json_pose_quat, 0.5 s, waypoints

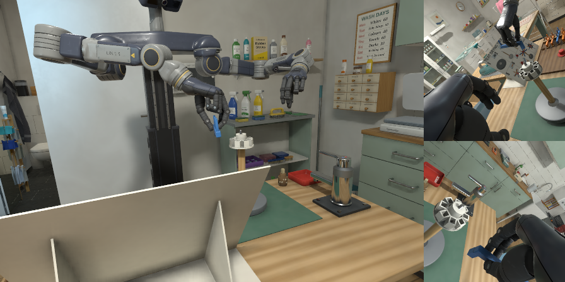R 558 52 291, 21 9 -97, 29 94 15, 7, tips 15 36 125, 24 57 126, 6 58 125, -10 42 56, -22 41 51. L 444 376 322, 22 -27 -94, -60 72 -35, 40, tips 15 -19 125, 24 -74 125, 6 -74 125, -10 -40 66, -21 -39 59. Base. Camera 1178 -178 402, -92 32 -23, 34 94 -5
{"right": {"position": [0.558, 0.052, 0.291], "rotation": [0.099, 0.156, 0.981, 0.061], "gripper": 0.007, "thumb": [0.015, 0.036, 0.125], "index": [0.024, 0.057, 0.126], "middle": [0.006, 0.058, 0.125], "ring": [-0.010, 0.042, 0.056], "little": [-0.022, 0.041, 0.051]}, "left": {"position": [0.444, 0.376, 0.322], "rotation": [0.058, -0.335, 0.926, -0.166], "gripper": 0.040, "thumb": [0.015, -0.019, 0.125], "index": [0.024, -0.074, 0.125], "middle": [0.006, -0.074, 0.125], "ring": [-0.010, -0.040, 0.066], "little": [-0.021, -0.039, 0.059]}, "base": [0.000, 0.000, 0.000]}

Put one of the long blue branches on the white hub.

{"right": {"position": [0.556, 0.153, 0.280], "rotation": [0.064, 0.010, 0.998, 0.029], "gripper": 0.000, "thumb": [0.017, 0.057, 0.117], "index": [0.022, 0.047, 0.122], "middle": [0.006, 0.048, 0.120], "ring": [-0.011, 0.042, 0.056], "little": [-0.022, 0.042, 0.051]}, "left": {"rotation": [0.058, -0.335, 0.925, -0.167], "gripper": 0.039, "middle": [0.006, -0.074, 0.126]}}
